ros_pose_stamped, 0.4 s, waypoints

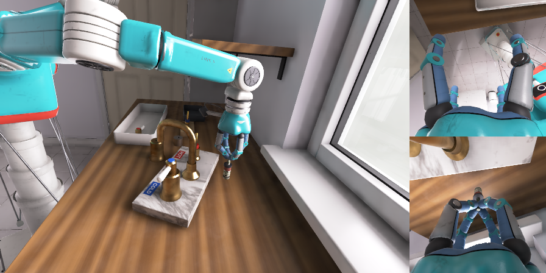R 423 -686 105, 0 0 -100, 93 -37 0, 5, tips 0 -9 121, 10 0 120, 0 10 121, -8 0 121. L 413 74 298, 0 0 -100, 0 -100 0, 126, tips 0 73 123, 73 0 123, 0 -73 123, -73 0 123. Base. Camera 46 -966 379, 63 64 -44, 74 -67 9
right_pose: {position: {x: 0.4231, y: -0.6859, z: 0.1049}, orientation: {x: 0.826, y: 0.563, z: 0.000, w: 0.003}}
right_gripper: {position: 0.0052}
right_thumb: {thumb_x: 0.0000, thumb_y: -0.0088, thumb_z: 0.1209}
right_index: {index_x: 0.0102, index_y: 0.0000, index_z: 0.1204}
right_middle: {middle_x: 0.0000, middle_y: 0.0098, middle_z: 0.1208}
right_ring: {ring_x: -0.0084, ring_y: 0.0000, ring_z: 0.1206}
left_pose: {position: {x: 0.4125, y: 0.0740, z: 0.2984}, orientation: {x: -1.000, y: 0.000, z: 0.001, w: 0.000}}
left_gripper: {position: 0.1261}
left_thumb: {thumb_x: 0.0000, thumb_y: 0.0727, thumb_z: 0.1231}
left_index: {index_x: 0.0728, index_y: 0.0000, index_z: 0.1231}
left_middle: {middle_x: 0.0000, middle_y: -0.0728, middle_z: 0.1231}
left_ring: {ring_x: -0.0728, ring_y: 0.0000, ring_z: 0.1231}
base: {forward: 0.0000, left: 0.0000, turn_left: 0.000}

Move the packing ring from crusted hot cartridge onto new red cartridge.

right_pose: {position: {x: 0.4227, y: -0.6853, z: 0.0894}, orientation: {x: 0.826, y: 0.563, z: 0.000, w: 0.002}}
right_gripper: {position: 0.0000}
right_thumb: {thumb_x: 0.0000, thumb_y: -0.0070, thumb_z: 0.1199}
right_index: {index_x: 0.0071, index_y: 0.0000, index_z: 0.1184}
right_middle: {middle_x: 0.0000, middle_y: 0.0063, middle_z: 0.1188}
right_ring: {ring_x: -0.0055, ring_y: 0.0000, ring_z: 0.1189}
left_pose: {position: {x: 0.4123, y: 0.0741, z: 0.2985}, orientation: {x: -1.000, y: 0.000, z: 0.000, w: 0.000}}
base: {forward: -0.0001, left: 0.0000, turn_left: 0.000}
